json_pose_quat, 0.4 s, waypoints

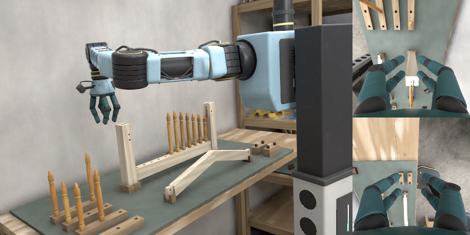R 372 -370 313, 0 0 -100, -97 -26 0, 43, tips 19 -30 131, 19 30 131, -19 30 131, -19 -30 131. L 401 487 298, 0 -1 -100, 97 25 0, 25, tips 19 20 131, 19 -21 131, -19 -21 131, -19 20 131. Base. Camera -686 858 485, 84 -50 -18, -52 -85 -8
{"right": {"position": [0.372, -0.370, 0.313], "rotation": [0.001, 0.792, -0.610, 0.000], "gripper": 0.043, "thumb": [0.019, -0.030, 0.131], "index": [0.019, 0.030, 0.131], "middle": [-0.019, 0.030, 0.131], "ring": [-0.019, -0.030, 0.131]}, "left": {"position": [0.401, 0.487, 0.298], "rotation": [0.004, 0.611, 0.792, -0.002], "gripper": 0.025, "thumb": [0.019, 0.020, 0.131], "index": [0.019, -0.021, 0.131], "middle": [-0.019, -0.021, 0.131], "ring": [-0.019, 0.020, 0.131]}, "base": [0.000, 0.000, 0.000]}

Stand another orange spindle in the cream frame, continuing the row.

{"right": {"position": [0.372, -0.371, 0.312], "rotation": [0.001, 0.792, -0.610, -0.003], "gripper": 0.044}, "left": {"position": [0.377, 0.579, 0.255], "rotation": [-0.001, 0.610, 0.792, 0.001]}}
